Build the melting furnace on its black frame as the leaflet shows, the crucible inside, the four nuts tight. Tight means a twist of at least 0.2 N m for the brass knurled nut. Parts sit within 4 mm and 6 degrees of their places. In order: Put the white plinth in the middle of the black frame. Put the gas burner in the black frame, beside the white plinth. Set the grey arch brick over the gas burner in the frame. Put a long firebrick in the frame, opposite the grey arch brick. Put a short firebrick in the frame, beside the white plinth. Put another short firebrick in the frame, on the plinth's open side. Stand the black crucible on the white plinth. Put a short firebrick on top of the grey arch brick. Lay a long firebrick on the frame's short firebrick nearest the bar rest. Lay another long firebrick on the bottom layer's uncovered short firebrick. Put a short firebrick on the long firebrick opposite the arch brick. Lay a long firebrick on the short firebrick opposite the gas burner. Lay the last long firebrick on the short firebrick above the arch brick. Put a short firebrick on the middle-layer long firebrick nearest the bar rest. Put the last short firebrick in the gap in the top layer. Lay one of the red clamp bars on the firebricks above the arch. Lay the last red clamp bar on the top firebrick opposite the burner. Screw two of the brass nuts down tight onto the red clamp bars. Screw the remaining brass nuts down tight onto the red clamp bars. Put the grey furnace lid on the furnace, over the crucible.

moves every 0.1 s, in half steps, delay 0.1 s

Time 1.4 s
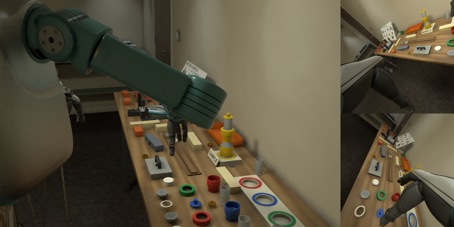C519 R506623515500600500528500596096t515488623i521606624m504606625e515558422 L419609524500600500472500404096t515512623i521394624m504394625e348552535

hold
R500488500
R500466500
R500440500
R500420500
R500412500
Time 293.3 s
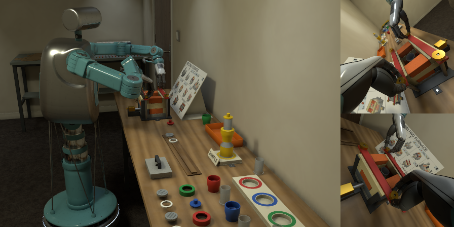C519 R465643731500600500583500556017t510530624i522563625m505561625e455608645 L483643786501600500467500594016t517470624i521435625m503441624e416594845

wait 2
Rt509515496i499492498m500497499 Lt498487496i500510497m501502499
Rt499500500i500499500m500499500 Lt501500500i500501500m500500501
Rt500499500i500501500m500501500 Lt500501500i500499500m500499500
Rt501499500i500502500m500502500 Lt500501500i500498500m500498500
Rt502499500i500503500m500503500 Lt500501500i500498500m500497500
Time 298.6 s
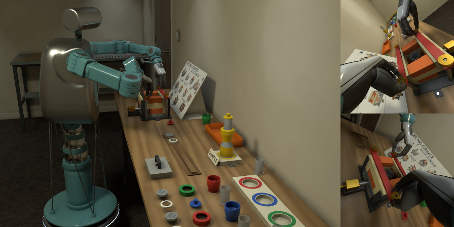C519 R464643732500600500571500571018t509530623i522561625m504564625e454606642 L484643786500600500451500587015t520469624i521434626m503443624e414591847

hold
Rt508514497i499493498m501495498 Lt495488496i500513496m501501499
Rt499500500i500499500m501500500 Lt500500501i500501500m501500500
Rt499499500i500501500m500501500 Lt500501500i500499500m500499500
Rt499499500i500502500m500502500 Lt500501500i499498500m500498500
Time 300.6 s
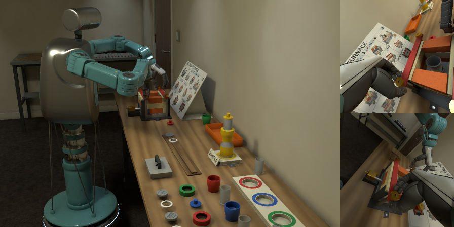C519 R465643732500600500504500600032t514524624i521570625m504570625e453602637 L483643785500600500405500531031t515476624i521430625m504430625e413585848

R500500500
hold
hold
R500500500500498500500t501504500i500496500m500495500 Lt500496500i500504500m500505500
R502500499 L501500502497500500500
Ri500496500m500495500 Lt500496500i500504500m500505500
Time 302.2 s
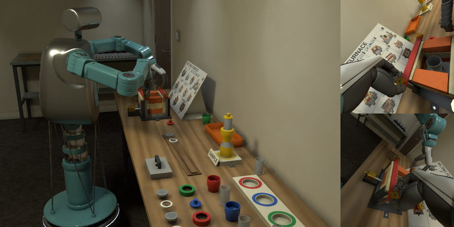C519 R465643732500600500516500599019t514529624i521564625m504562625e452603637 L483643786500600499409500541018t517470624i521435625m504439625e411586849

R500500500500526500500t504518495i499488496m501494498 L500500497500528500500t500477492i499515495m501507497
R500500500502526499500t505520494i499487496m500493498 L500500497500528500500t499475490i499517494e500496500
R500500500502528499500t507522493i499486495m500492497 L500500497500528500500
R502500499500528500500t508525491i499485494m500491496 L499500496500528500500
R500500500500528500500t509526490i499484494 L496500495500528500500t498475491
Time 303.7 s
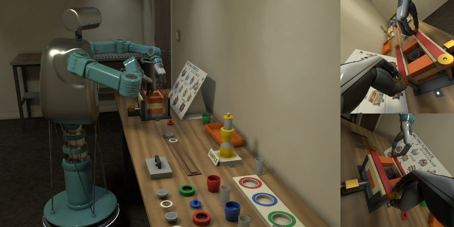C519 R465643732500600500571500570018t511529624i522561625m504562625e454605642 L484643786501600500451501587015t520468624i521433626m503443624e414591847

hold
Lt493477491i498520493
Lt500489496i499510497m500501499
Rt514528489i498484494m501492497 L494498492498502501500t507501500i500499500m500499500
Lt507502500m500498500
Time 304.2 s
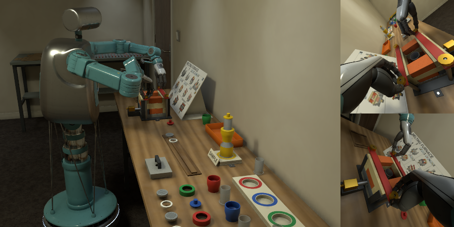C519 R465643731500600500571500570018t514529624i522563625m504559624e454605641 L484643786501600500451501587014t513468623i523434626m503444624e414591847

R498500501 L493500493t506502500i500498500m500497500
L493500493t504501500i500497500m500497500
Lt503501500i500496500m500497500
Lt500503500i499496500m500490501
Lt498504500i499499500m501489501
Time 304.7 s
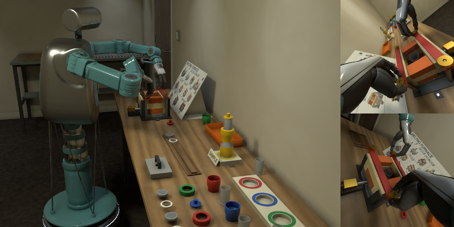C519 R465643731501600500572500570018t515529624i522563625m504559624e454605641 L483643785500600499452501588024t519473624i523430626m503438624e414591847

Rm500495498 Lt496504501i499501500m501490501
Lt497501501m501497501
L500500503500484500500t498500500m500501500
L500500503501458502500e487474512
L501500502501438502500
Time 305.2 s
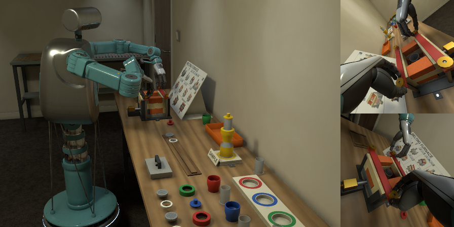C519 R465643731501600500571500570018t515529624i522563625m504560624e454605641 L483643785500600499445501583032t516476625i522430626m504429625e413589848

L500500500500430500500
L497500500500430500500
L498500501500430500500
L501500502499444498500
L504498502499470498500
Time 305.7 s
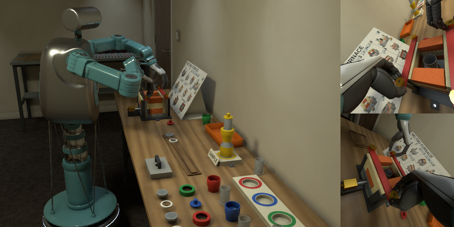C519 R465643731501600500572499570018t515529624i522563625m504560624e454605641 L483643785500600500407500537031t515476624i522430626m504430625e412584849

hold
hold
hold
Rt513528489i498482493m500496499 L498502501t500498500i499503500m500503500
Lt500496500i499506500m500505500
L500502503500500503500
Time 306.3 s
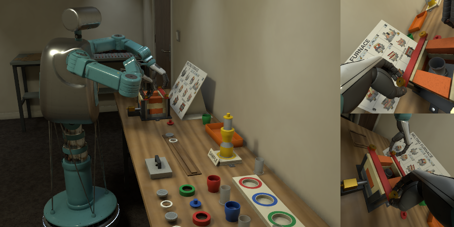C519 R465643731501600500572499570018t515529624i521563625m504560625e454605641 L483643785500600500404500529027t516475624i521432626m504432625e412584848

Lt500496500i500506500m500505500
L498500501500500500500t500496500i500501499m500505500
L498500501t499501500m500505500
L498500501500504500500i500500499m500505500
L500500500500506500500t500495499i500507499m500501499
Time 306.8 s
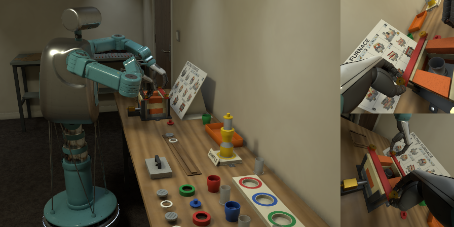C519 R465643731501600500571499570018t515529624i521563625m504559625e454605641 L483643786500600500405500530022t515473624i521433625m504438626e412584848

L500500500500510500500t501484496i500513497m500504498
L498500501500514500500t502474491i499518494m501507496
L498500501500520500500t502480494i499514496m501506498
L500500500500524500500t501483495
L500500500500526500500t501481494i499516495m500506498e498494501
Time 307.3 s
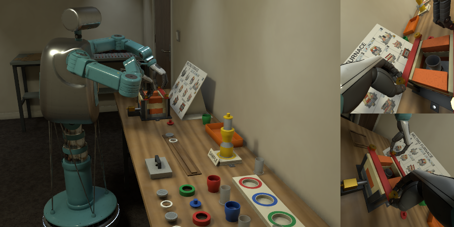C519 R465643731501600500571499570018t515529624i521563625m504559625e454605641 L483643786500600500410500544018t517470624i521435626m504439625e412584849

L499500498500526500500t500478492i499518494m500507497
L499500498500528500500t500475491i499519493
L499500498498528501500
L498500497498528501500t499475491
L498500497500528500500
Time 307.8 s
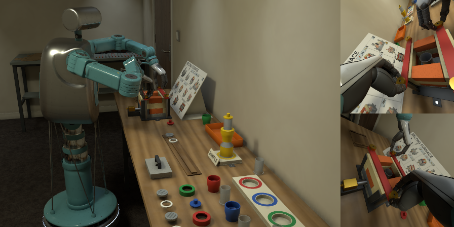C519 R465643731501600500571500570018t515529624i521563625m504559625e454605641 L483643786499600500423500564017t518470624i520435626m504441624e412585849

L495500496500528500500
L495500496500528500500
L495500496498528501500t497476490i501521492m501503498
L495500494498530501500
L495500494500530500500
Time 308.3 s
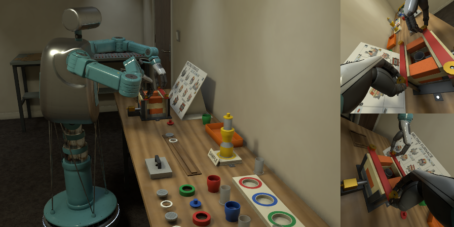C519 R465643731501600500571500570018t515529624i521563625m504559625e454605641 L484643786500600500441500580016t519469624i520434626m504442624e413588848

L493500493500528500500t495477491m501502499
L493498493498518501500
hold
L498500497501504502500t494477491i499520493m501506498
Rm501498499
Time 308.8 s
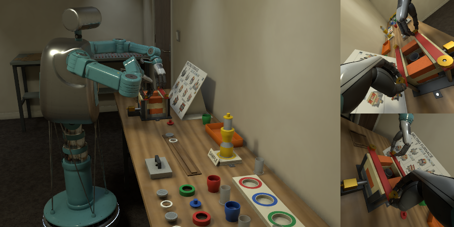C519 R465643731501600500571500570018t515529624i521563625m504559625e454605641 L483643786500600499451501587017t519469624i522435625m504439625e414590847

hold
Rt507515496i499491497m500499500 Lt496488496i499510497m500503499
Rt499500500i500499500m499499500 Lt500499500i499500500m500499500
Rt500499500i500501500m499500500 Lt500501500i500499500
Rt501499500i500502500m500501500 Lt500501500i500498500m500498500
Rt502499500i500502500m500503500 Lt499501500i500498500m500498500
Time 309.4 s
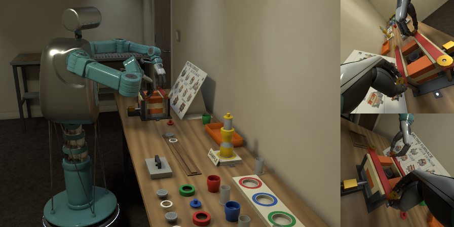C519 R465643732501600500572500570022t513526624i521565625m503560625e454605642 L483643785500600500452500588021t519472624i522434626m504438625e414590847

Rt502498500i500503500m500504500 L497500500t499502500i500497500m500497500
Rt502494500i500507500m500511500 Lt498506500i500495500m501491500
Ri500505500 Lt497506500m501490500
Rt500497500m501507500 Lt497504500
Rt499500500m501502500 Lm500498500
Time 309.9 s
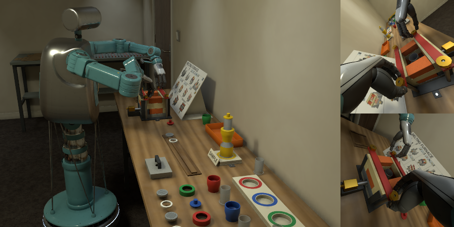C519 R465643732501600500572500570036t516521624i521571625m503571625e454605642 L483643785499600500452500588034t516478624i522428626m504427625e414590847

R502488499t500501500 L501490502i499500500
R502468496500498500500t500501500 L502474503m500502500
R505456479500500500500t500501500 L502462503497498500500e500478503
R508456450500504500500e482466454 L501460502
R512466422500508500500e460466425 L500470500500500500500
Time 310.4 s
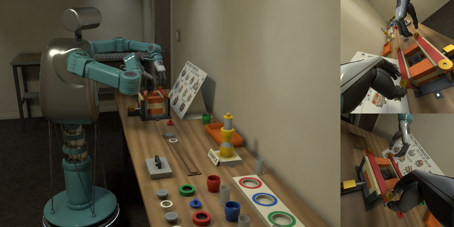C519 R466635727501600500572500569035t515522624i521571625m504572625e453600637 L483636786499600499451501587034t516478624i521428626m504429625e414586847

R514478403500510500500e439470409
R515488395500510500500 L500496500
R516490392500510500500
R514490393500512500500 L500500500
R514488393498512501500
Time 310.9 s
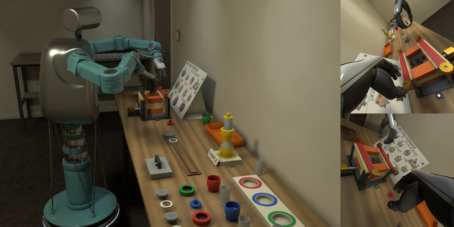C519 R470631700501600500578499562034t515522624i521571625m504572625e432593614 L483634786500600499452501587034t516478624i521428626m504429625e414585847

R516488392498510501500
R517488394500510500500
R517490394500512500500
R516492392498512501500
R516496392498512501500
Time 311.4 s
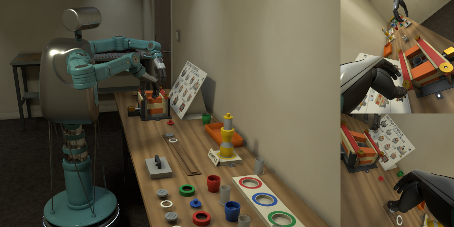C519 R474628671500600500584500554034t515522624i521571625m504572625e408584602 L483634786500600499452501587034t516478624i521428626m504429625e414585847

R516500392500510500500e433482489
R516506392500510500500
R516510392500512500500
R515516395498512501500
R515522395497510500500
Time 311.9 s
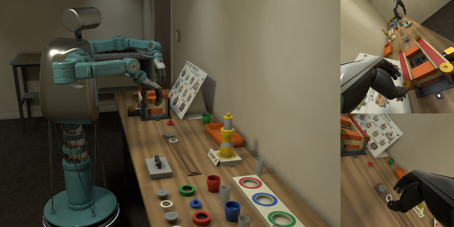C519 R479630643500600500589500545034t515522624i521571625m504572625e393580600 L483634786500600499452501587034t516478624i521428626m504429625e414585847

R514528396499510498500
R514530396500510500500
R515530398500510500500
R516530397498512501500e504512499
R515532398498512501500
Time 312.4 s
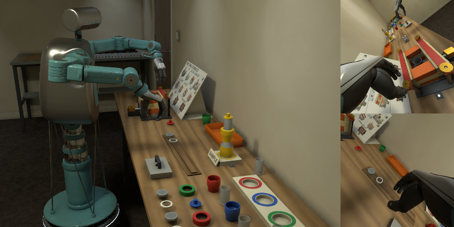C519 R483638616500600501593500536034t515522624i521571625m504572625e390580600 L483634786500600499452501587034t516478624i521428626m504429625e414585847

R515532398498510501500
R515532398499510498500
R515530398499510498500
R514528403497510500500
R513528412498510501500
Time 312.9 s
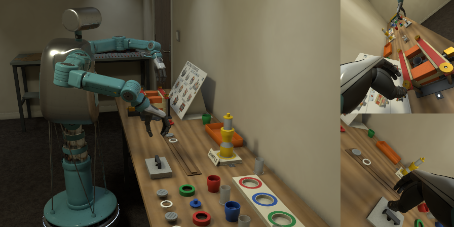C519 R487646589500600500596500528034t515522624i521571625m504572625e397584600 L483634786500600499452501587034t516478624i521428626m504429625e414585847

R510524426498508501500
R509518441499506498500
R505510462499504498500
hold
R499500496
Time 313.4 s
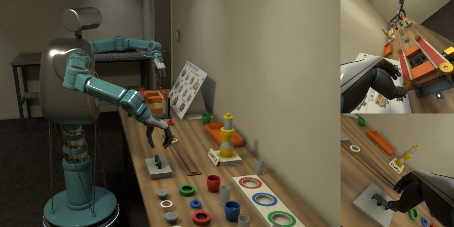C519 R489650576500600500597500523034t515522624i521571625m504572625e405587601 L483634786500600499452501587034t516478624i521428626m504429625e414585847

hold
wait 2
R497518502t500501500
R495536506t500508498i500496499m500497499
R495554506t500502500i500499500m500498500
R494560505501502502500t500506499i500497500m500498500
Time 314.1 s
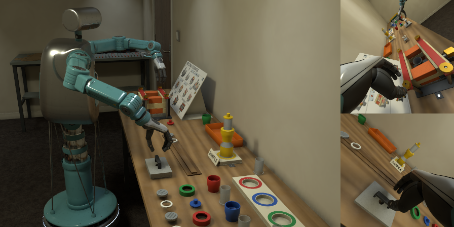C519 R488656577500600500597500523028t515527623i521569625m504570625e406588601 L483634786500600499452501587034t516478624i521428626m504429625e414585847

R497556502t501512497i500492498m500496499
R498546501t500500501i500499500m500499500
R499526498t500506499i500496499m500497499
Rt499492502i500504502m500501501
R500500500i500503501
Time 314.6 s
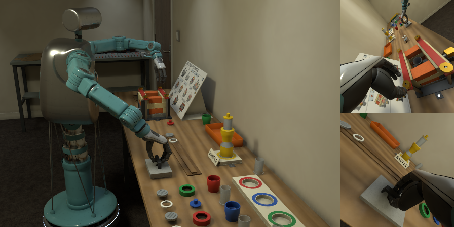C519 R487666577500600500598500522020t515532623i521565624m504567624e409590602 L483634786500600499452501587034t516478624i521428626m504429625e414585847

hold
hold
Rt500505500i500495500m500495500
Ri500495500
Ri500495500m500495500
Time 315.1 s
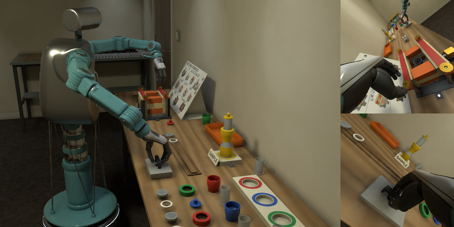C519 R487666577500600500597500522021t515529624i521565625m504565625e409590602 L483634786500600499452501587034t516478624i521428626m504429625e414585847

Rt500504500i500495500m500495500
Rt500503500i500495500m500495500
Rt500504500i500495500m500495500
Rt500504500i500500499m500500499
Rt500502499i500498499m500499499
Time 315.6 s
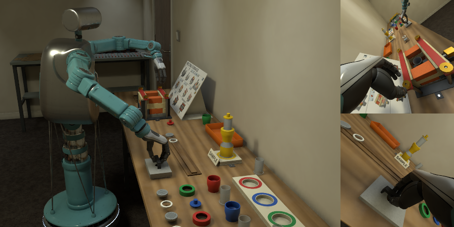C519 R487666577500600500597500522012t515533625i521560625m504560625e409590602 L483634786500600499452501587034t516478624i521428626m504429625e414585847

Rt501507497i499494498m500497498
Rt501512496i499490497m500494498
R500498500t501514496i499489497m500494498 L500500503
R500492500t501514496 L497498507
R500480500i500491497 L496494515
R501464502 L494490526
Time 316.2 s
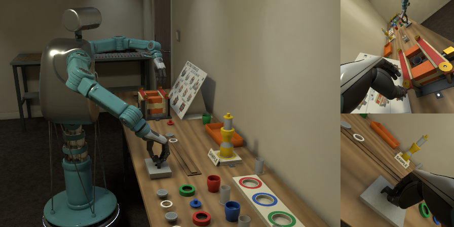C519 R487664577500600500598500522010t515534624i521558625m504559625e408589602 L483634787500600499452501587034t516478624i521428626m504429625e413585848

R501440502 L490486544
R500410500 L485480561
R498390501 L484480563
R500384503 L487482554
R500386510 L493490535
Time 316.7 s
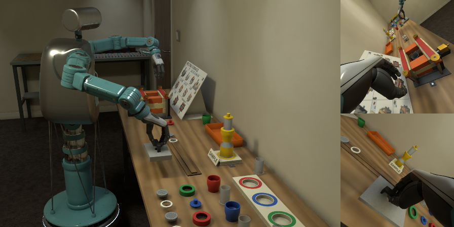C519 R487642577500600500597500522010t515534624i521558625m504559625e401585601 L479629801500600499452501588034t516478624i521428626m504429625e406585854

R499390526 L496494515
R496404550e478494496
R496424580 L500500500
R494450601
R492476612500498500500
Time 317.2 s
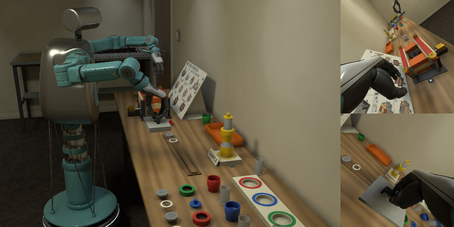C519 R486620593500600500597500522010t515534624i521558625m504559625e395582600 L479629803500600499452501588034t516478624i521428626m504429625e405585854

R492492615
R492498615
R493500616
R491498617e504504499
R491498617
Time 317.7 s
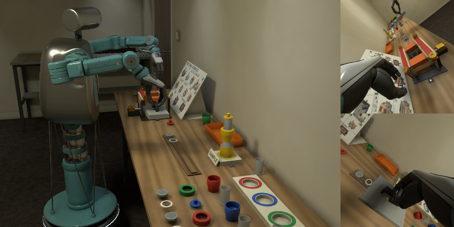C519 R484619623500600499597501523010t515534624i521558625m504559625e392581600 L479629803500600499452501587034t516478624i521428626m504429625e405585854

R493498616
R493500616
R491498617
R490498616
R492498615
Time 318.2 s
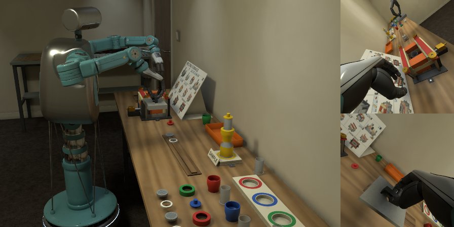C519 R481619654500600499597500523010t515534624i521558625m504559625e403583601 L479629803500600499452501587034t516478624i521428626m504429625e405585854

R492500615
R493500616
R491498617
R491496617e613518564
R492498615e610514576
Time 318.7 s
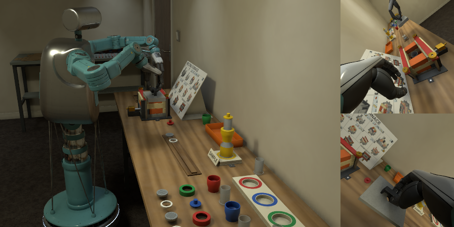C519 R479619685499600500597501523010t515534624i521558625m504559625e431589612 L479629803500600499452501587034t516478624i521428626m504429625e405585854

R492498615e605512587
R491500617e599510599
R491498617e589506609
R490500616e575500614
R490500616e563496617
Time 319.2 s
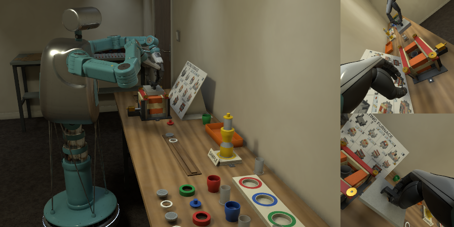C519 R477619715499600500597501523010t515534624i521558625m504559625e455591639 L479629803500600499452501587034t516478624i521428626m504429625e405585854

R491498617e551478614
R491498617e538466613
R492502615e526458607
R491510613e516472607
R492524602e509498597
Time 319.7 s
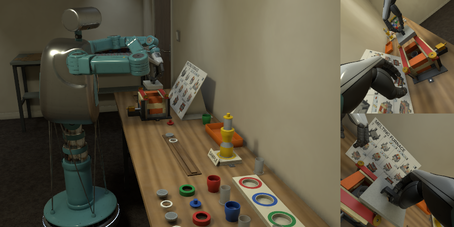C519 R474620746499600499597501523010t515534624i521558625m504559625e464584669 L479629803500600499452501587034t516478624i521428626m504429625e405585854

R493544586e503518582
R495554558e498526556
R497552530e498528524
R499538508502498499500t502515495e499522506
R500518500
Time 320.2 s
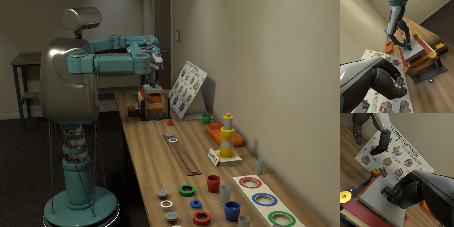C519 R473632759500600499597500523010t515534624i521558625m504559625e464590682 L479629803500600499452501587034t516478624i521428626m504429625e405585854

hold
hold
hold
hold
hold
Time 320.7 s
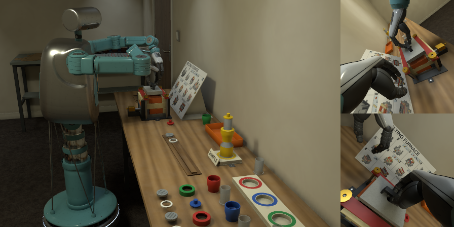C519 R473633759500600500597500523010t515534624i521558625m504559625e464590681 L479629803500600499452501587034t516478624i521428626m504429625e405585854

R502494496503504500500
R505492494506506501500
R504502495
R500514497503502500500
R500522500
R500522500
